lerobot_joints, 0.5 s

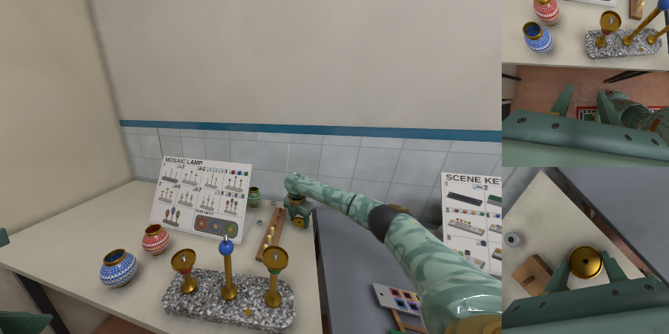R joints 78 62 -61 69 97 -110 -56, 559 -571 15, 2 -27 -96, -100 -9 1, 57. L joints 88 43 -55 123 119 -105 -134, 484 97 180, 23 -45 -86, -89 -46 0, 45. Torso joints 207. Base. Head -36 20. Camera 202 -55 481, 76 -55 -34, -59 -81 0
{"right_j1.pos": 78.0, "right_j2.pos": 62.3, "right_j3.pos": -61.5, "right_j4.pos": 69.2, "right_j5.pos": 97.0, "right_j6.pos": -109.8, "right_j7.pos": -56.1, "right_grip.pos": 52, "left_j1.pos": 88.4, "left_j2.pos": 42.8, "left_j3.pos": -55.3, "left_j4.pos": 122.9, "left_j5.pos": 118.5, "left_j6.pos": -104.7, "left_j7.pos": -133.9, "left_grip.pos": 41, "t1.pos": 207.1, "forward.pos": 0.0, "left.pos": 0.0, "turn_left.pos": 0.0, "pan.pos": -36.0, "tilt.pos": 20.1}

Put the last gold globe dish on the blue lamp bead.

{"right_j1.pos": 80.2, "right_j2.pos": 66.4, "right_j3.pos": -59.8, "right_j4.pos": 79.6, "right_j5.pos": 102.0, "right_j6.pos": -115.2, "right_j7.pos": -61.2, "right_grip.pos": 43, "left_j1.pos": 88.4, "left_j2.pos": 42.8, "left_j3.pos": -55.3, "left_j4.pos": 123.0, "left_j5.pos": 118.6, "left_j6.pos": -104.7, "left_j7.pos": -133.9, "left_grip.pos": 41, "t1.pos": 207.1, "forward.pos": 0.0, "left.pos": 0.0, "turn_left.pos": 0.0, "pan.pos": -35.9, "tilt.pos": 20.1}
